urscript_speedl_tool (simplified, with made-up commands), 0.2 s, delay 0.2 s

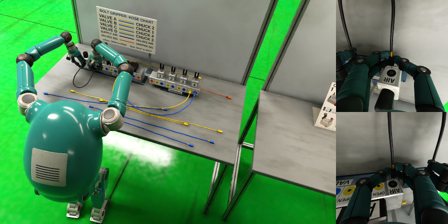R -411 1228 1530, -17 97 14, -95 -20 22, 5, tips 0 -9 145, 12 12 146, -12 15 147. L -519 1231 1563, 26 97 0, -91 24 35, 7, tips 0 11 143, 12 -12 145, -12 -13 146. Base. Camera 1293, 6 73 69, 100 -8 0

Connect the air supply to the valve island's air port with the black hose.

right: speedl(in_tool([-0.031, -0.001, 0.003, 0.02, 0.04, 0.03]), a=5)
right: rq_move(255)
right: set_thumb([0.000, 0.000, 0.000])
right: set_index([0.000, 0.000, 0.000])
right: set_middle([0.000, 0.000, 0.000])
left: speedl(in_tool([-0.033, -0.001, 0.002, 0.00, 0.00, 0.00]), a=5)
left: rq_move(255)
left: set_thumb([0.000, 0.000, 0.000])
left: set_index([0.000, 0.000, 0.000])
left: set_middle([0.000, 0.000, 0.000])
set_base([0.000, 0.000, 0.00])
